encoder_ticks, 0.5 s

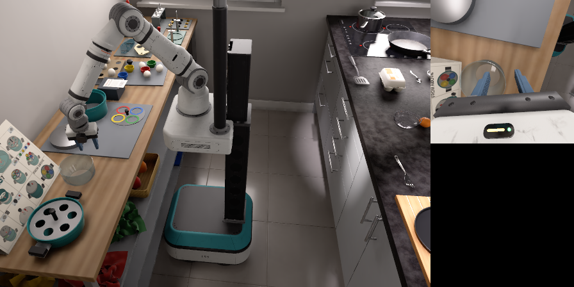R joints -42 33 108 -13 45 128, 449 306 139, 4 -18 -98, -97 -24 1, 52. Torso joints 598. Base. Camera -191 1341 1106, 9 -75 -66, -99 -11 -1
1567,2427,3271,1901,2563,3504,52,598,0,0,2048

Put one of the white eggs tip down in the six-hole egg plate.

1690,2346,3454,1760,2510,3568,52,598,0,0,2048
